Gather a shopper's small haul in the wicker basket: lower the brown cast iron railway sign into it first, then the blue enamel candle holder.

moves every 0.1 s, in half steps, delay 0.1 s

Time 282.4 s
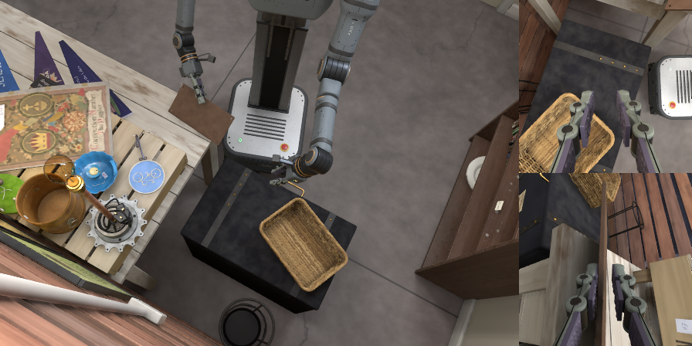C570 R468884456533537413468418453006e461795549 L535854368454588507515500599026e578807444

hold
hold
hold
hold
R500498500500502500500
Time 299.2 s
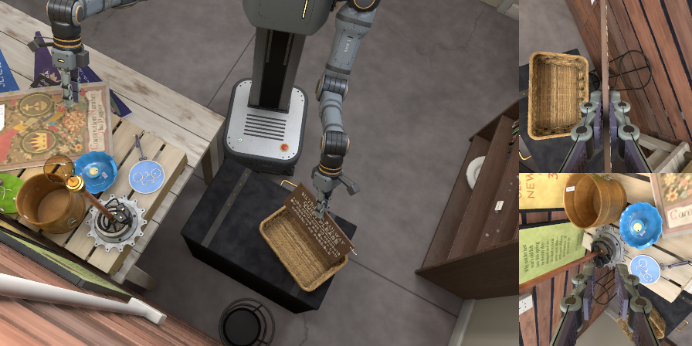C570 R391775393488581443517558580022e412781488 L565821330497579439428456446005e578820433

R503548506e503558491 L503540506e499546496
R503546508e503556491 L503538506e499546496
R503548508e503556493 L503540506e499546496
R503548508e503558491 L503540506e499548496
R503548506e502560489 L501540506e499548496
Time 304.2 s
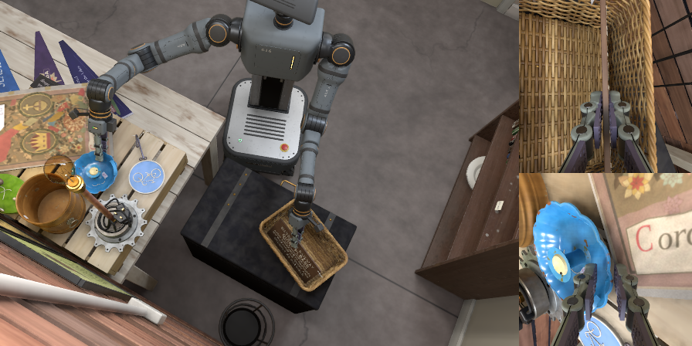C570 R389854385487581443518559579009e415856482 L559918325497580440428456446005e576891437

L498514500
hold
hold
hold
hold
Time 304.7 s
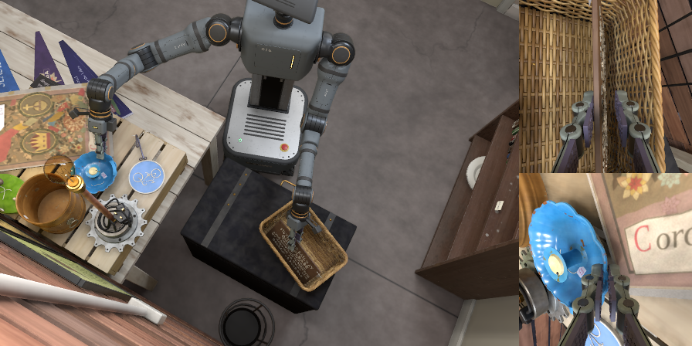C570 R389854386487581443518559579004e416856481 L559920324497580439428456446022e576891437

L500504502502500502540
R502496502 L503510504507504503540
R502494502 L505516505513508506540
R502482502 L509522505518512513532
R507464503500498500500 L510522500522514521500
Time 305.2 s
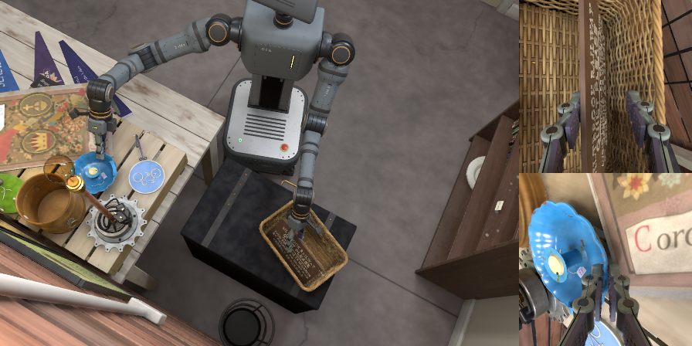C570 R389854386487581443518559579004e416856481 L559922325494582443427457446061e579890435

R523444506500492500500 L514520500520516525500
R548430508500484500500 L517522503520516525500
R582436509500472502500 L521524507520516521500
R611454508502464502500 L524526508519514519500
R629480497500456500500 L522530509519512515500
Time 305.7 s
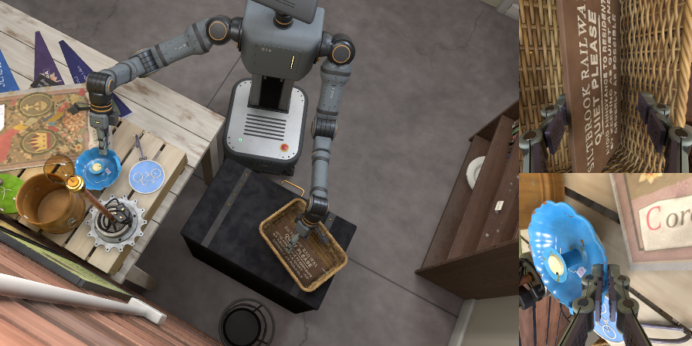C570 R398843387493581442509558581004e418855473 L562928325474587458429453447073e588886429

R637498484498454498500 L520530509518512511500
R637510468495454497500 L515526508515510508500
R633514456491456497500 L513520506513508504500
R629516445489460498500 L511516506510506500500
R626518437489462498500 L511512508508504499500
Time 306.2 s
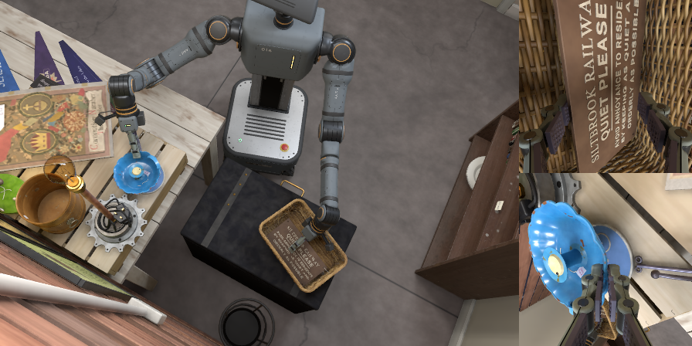C570 R426843381512580441483560578004e425862463 L566935326465589471429455446073e591880424

R621526436489462498500 L512506510507502495500
R620536438491462497500 L512502510507502493500
R616546441494464499500 L512502512507500491500
R615554445498464500500 L509498509505500493500
R611562449500464500500 L507498507503500493500
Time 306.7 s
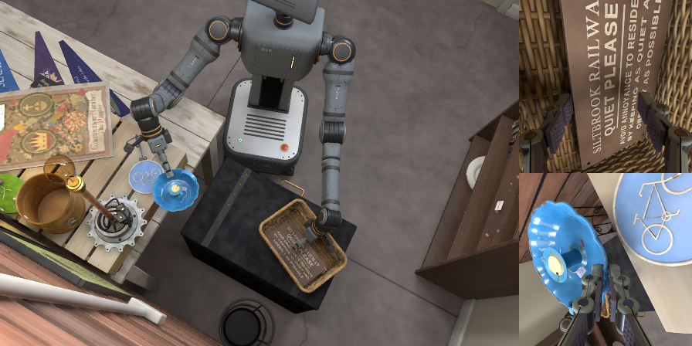C570 R451851367529577443464564568004e444871449 L568936328468592476426460445072e591878423

R612566453500464502500
R611570458502464502500
R613570461503464504500 L501498504502500500500
R614568465505462503500
R614568467503462504500
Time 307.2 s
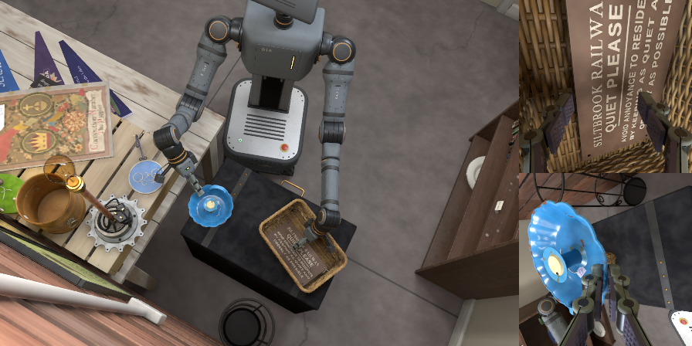C570 R475866356542579455445561557004e464876441 L568937328470593477425463445072e591877422

R615566471502462502500
R617566473502462502500
R618566477502462502500
R616564477500462502500
R604558481498466500500
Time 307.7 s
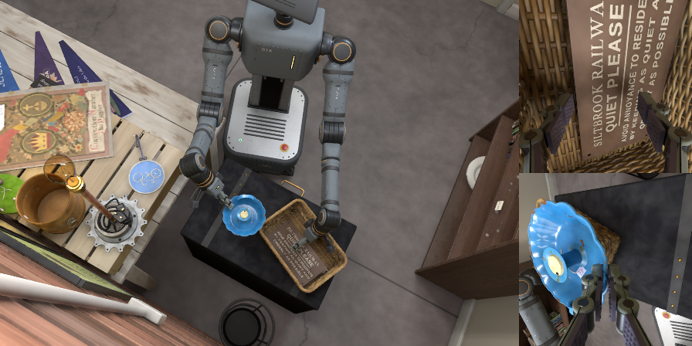C570 R500881350551581471430558541004e481874436 L568937328470593478425463445072e591877422

R590550483498470498500
R567538489498478498500
R545524493500484498500
R524512498
hold
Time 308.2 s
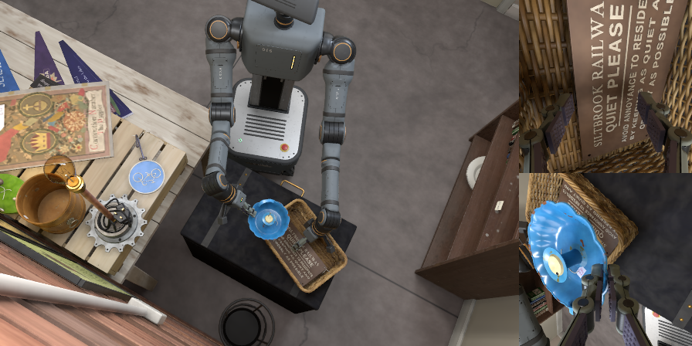C570 R517891346555581481423558526004e489871434 L568937328470593478426463445072e591877422

hold
L501496504
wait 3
R498496502
R496496499 L498498502
R493496497 L496498503
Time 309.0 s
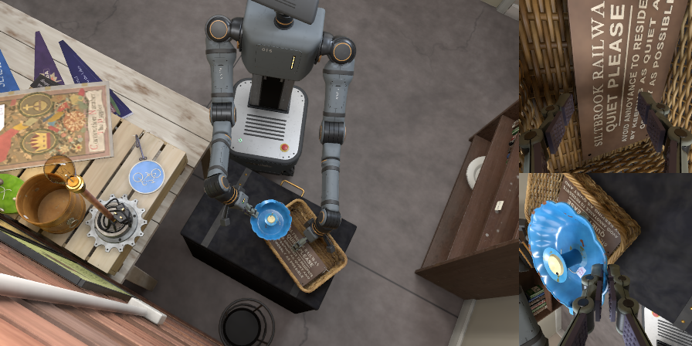C570 R517891346555581482423558526004e489870434 L569937328470593478426463445072e591877422

hold
hold
hold
L498482502
L498464502498502500500
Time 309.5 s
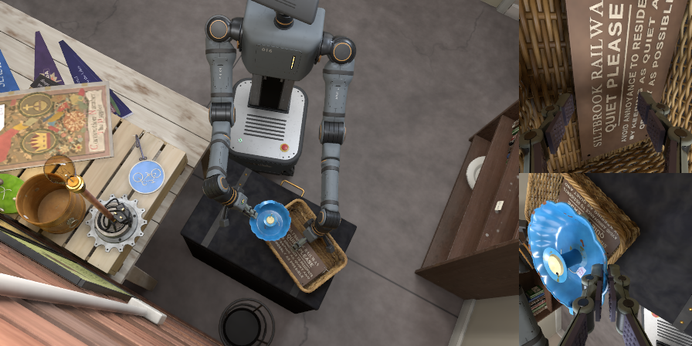C570 R517891345555581481423558526004e488870434 L568936328470593478425463445072e590877422

L496434499496506501500
L493408495492514499500
L488384488483530497500
L487372484477546496500
L494372487471558495500
